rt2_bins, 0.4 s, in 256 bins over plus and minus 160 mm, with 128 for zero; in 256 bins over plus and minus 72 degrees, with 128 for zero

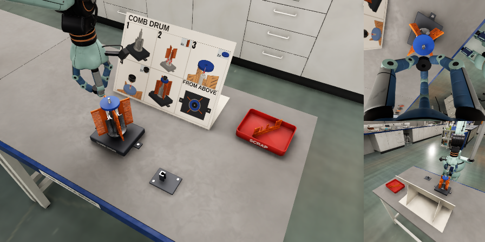R 485 193 214, 0 0 -100, -100 -9 0, 25, tips 0 -21 145, 17 10 145, -18 10 146. Base. Camera 163 -342 704, 55 41 -73, 60 -80 1

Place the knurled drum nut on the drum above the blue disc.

0 137 118 119 128 128 128 237 128 128 128 128 128 128 128 128 128 128 128 128
